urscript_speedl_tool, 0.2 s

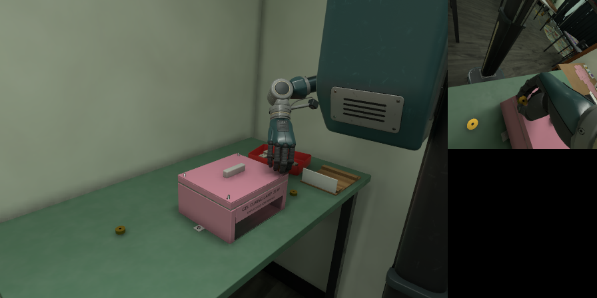R 188 383 858, 0 100 2, -1 2 -100, 15, tips 10 34 123, 22 60 124, 4 68 126, -12 60 121, -28 62 109. Camera 1322, 1 36 93, 100 -3 0

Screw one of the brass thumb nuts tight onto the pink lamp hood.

speedl(in_tool([-0.024, -0.016, 0.005, -0.03, 0.04, -0.01]), a=5)
rq_move(255)
set_thumb([0.005, 0.000, 0.000])
set_index([0.000, 0.000, 0.000])
set_middle([0.000, 0.000, 0.000])
set_ring([0.000, 0.000, 0.000])
set_little([0.000, 0.000, 0.000])
